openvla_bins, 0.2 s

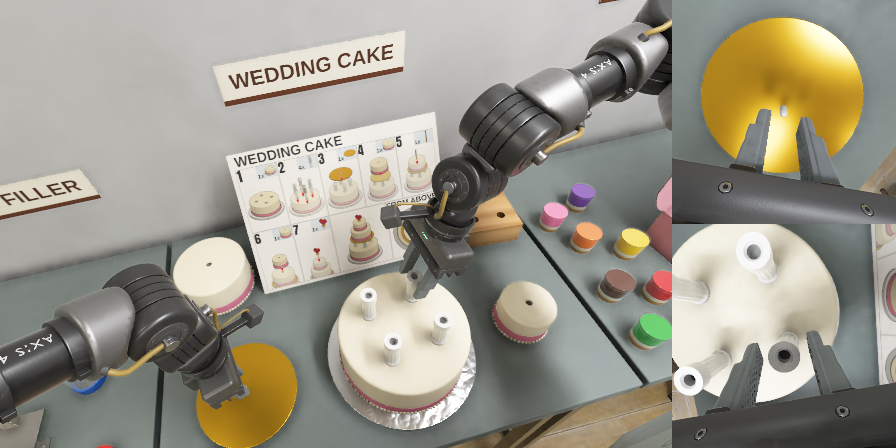R 129 91 628, -21 72 67, -32 -69 65, 42. L -164 266 640, 17 62 77, 45 64 -62, 26. Base. Camera 704, -8 -66 -75

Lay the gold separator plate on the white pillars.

128 128 128 128 128 128 98 128 128 128 128 128 128 59 128 128 128
